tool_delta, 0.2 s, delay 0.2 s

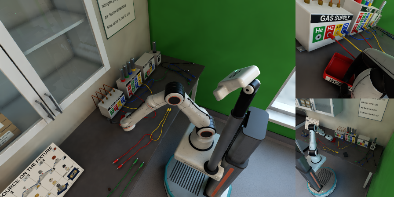R -254 1199 808, -21 98 4, 17 -1 99, 0, tips 24 53 154, 27 73 156, 9 61 93, -14 58 83, -30 57 75. Base. Camera 2049, -5 73 68, 100 7 0

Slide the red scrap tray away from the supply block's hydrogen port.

R504495501499500506501t501505498i501495497m500502496r499502496l500502497 B500500500
